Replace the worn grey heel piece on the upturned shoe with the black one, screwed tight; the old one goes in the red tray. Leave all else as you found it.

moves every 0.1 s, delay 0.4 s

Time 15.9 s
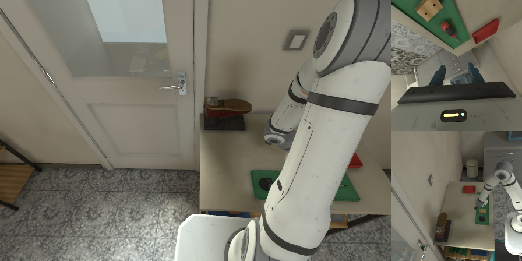C551 R616653339577564492529476593052e563529315 E505550

R505509499496493503500
R504507499497494502497
R502504500498496501497
hold
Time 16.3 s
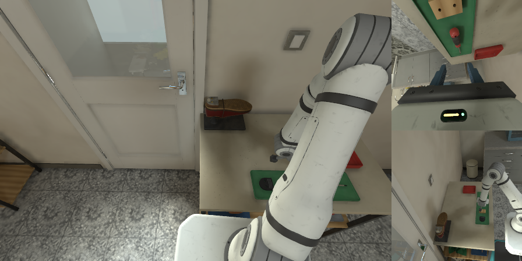C551 R623667337572569496509496599052e572536321 E505550

hold
hold
hold
hold
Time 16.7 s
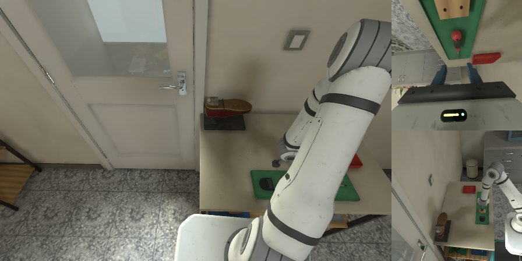C551 R624669337571571498502500600049e574537321 E505550

R503509501
R507520501
R511533502
R513540502
R513542502
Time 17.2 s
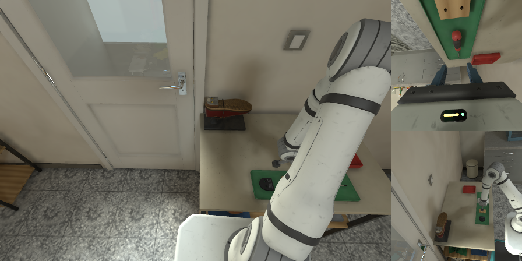C551 R625670337571571498502500600049e575538322 E505550

R512539501
R510532501500499500500
R509525501
R509519500
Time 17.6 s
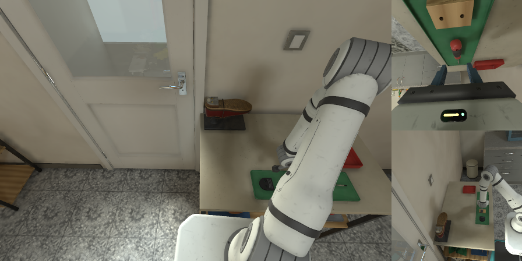C551 R630685338571571498503500600049e584551331 E505550

R508515499
R505509500
R502503500
hold
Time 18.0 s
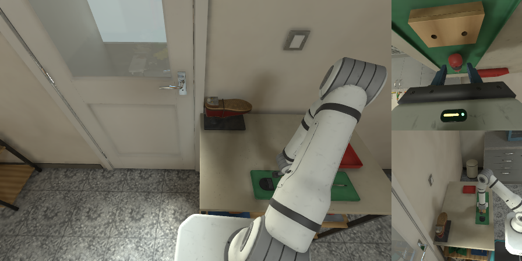C551 R634697338571570498502500600049e590562336 E505550

R500499500500500500460
R500500500500500500460
R500500500500500500460
R500500500500500500463
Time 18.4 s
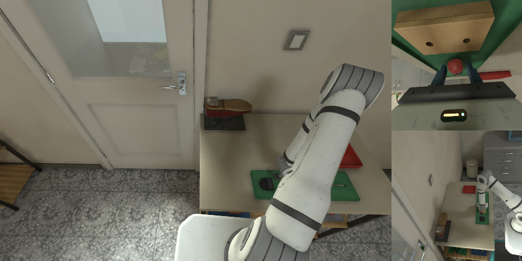C551 R635699339571570499502500600049e592565336 E505550

hold
hold
hold
hold
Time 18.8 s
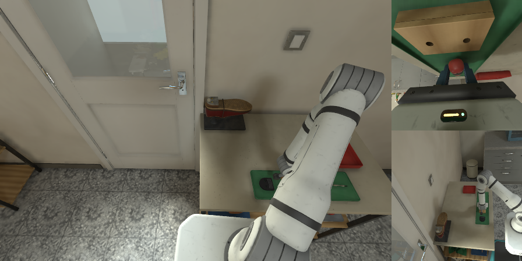C551 R635699339571570499502500600032e592565336 E505550

R498490500500500505500
R496479500501500511500
R494467499501500516500
R493463498500500519500
R495467500500500519500
R497474500500500517500
R498479500500500515500
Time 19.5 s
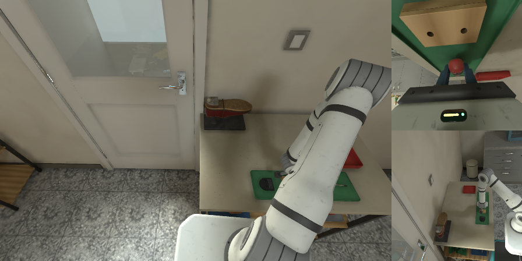C551 R634692338561579499502500600032e591553329 E505550

R499482501501500513500
R501484501501500511500
R502486501500500511500
R502486501500500511500
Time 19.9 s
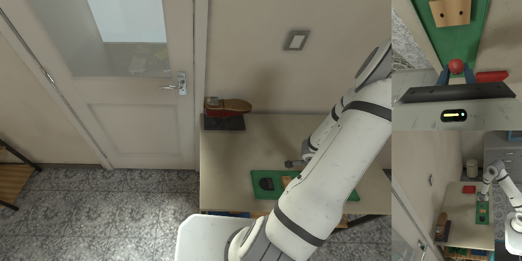C551 R632681338542591499502501600032e588539315 E505550

R501486500500500512500
R502484499500500514500
R504483500501500516500
R506482501501500518500
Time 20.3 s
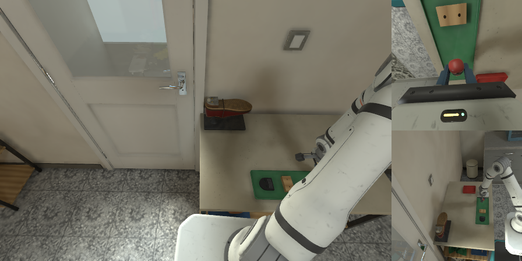C551 R632675338526596499502500600032e588535308 E505550

R508480501501500521500
R511481501501500523500
R514484500501500523500
R516489500501500520500
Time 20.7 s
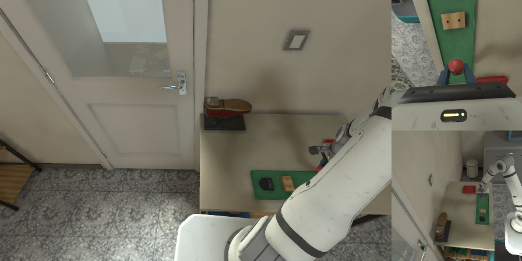C551 R634668338507600499502500600032e591534303 E505550

R515494499501500517500
R514498499500500514500
R513500499500500512500
R513501500500500510500
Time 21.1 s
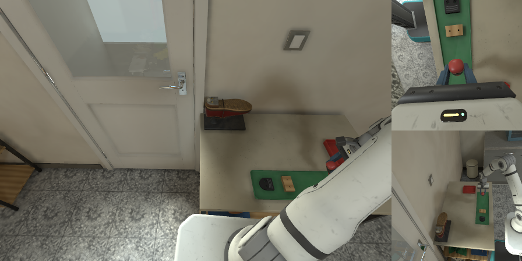C551 R639661339475597500502500600032e601539301 E505550

R513501500501500509500
R513502499500500509500
R511502499500500508500
R508501500500500506500
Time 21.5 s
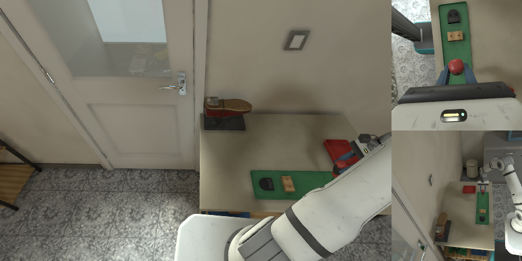C551 R644660338457590500502500600032e610548301 E505550

hold
hold
hold
R500503500500500498507
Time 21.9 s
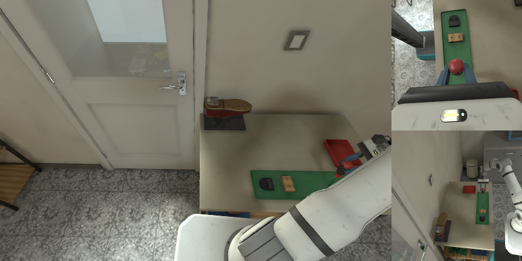C551 R649660338446584500502501600032e617556302 E505550

R502504500500500497500
R504505500500500492500
R506505500500500488500
R506505500500500483507
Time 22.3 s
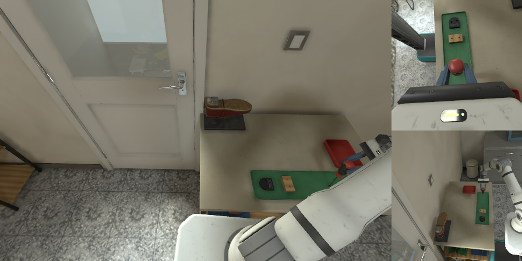C551 R650660338445583500502501600032e617556302 E505550

R508506500500500480500
R509506500500500478507
R510507501500500478500
R509507500500499479500
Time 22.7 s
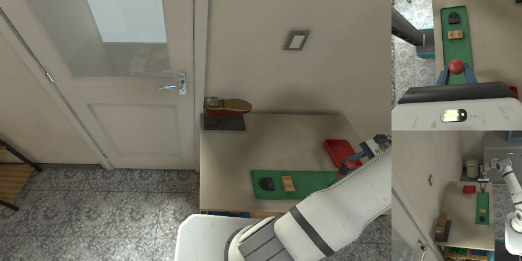C551 R652660338454589500502501600033e614551302 E505550

R508507500500499482500
R506507500500500486500
R504507501500500490507
R502506501500500494500
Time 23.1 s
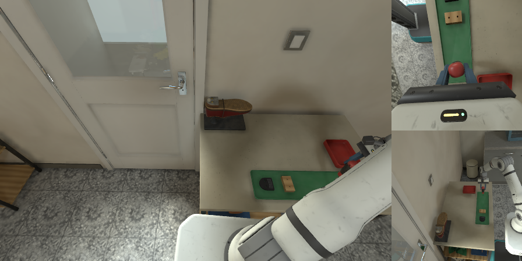C551 R656661338481598500502500600034e606543301 E505550

hold
hold
R499501500501500500490
R498496501
